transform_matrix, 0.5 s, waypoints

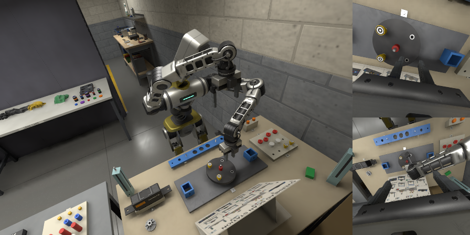R 402 40 1269, 0 0 -100, 0 100 0, 110. L 445 45 907, 0 0 -100, 1 100 0, 37. Base. Camera 886 -368 1685, -75 26 -61, 43 89 -16
right matrix: -1.000 0.000 0.001 0.402 0.000 1.000 0.001 0.040 -0.001 0.001 -1.000 1.269; gripper: 0.110
left matrix: -1.000 0.014 0.002 0.445 0.014 1.000 -0.002 0.045 -0.002 -0.002 -1.000 0.907; gripper: 0.037
base: 0.000 0.000 0.000

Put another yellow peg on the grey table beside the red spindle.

right matrix: -1.000 0.000 0.001 0.402 0.000 1.000 0.000 0.041 -0.001 0.000 -1.000 1.269
left matrix: -1.000 0.014 -0.002 0.474 0.014 1.000 -0.001 0.242 0.002 -0.001 -1.000 0.888
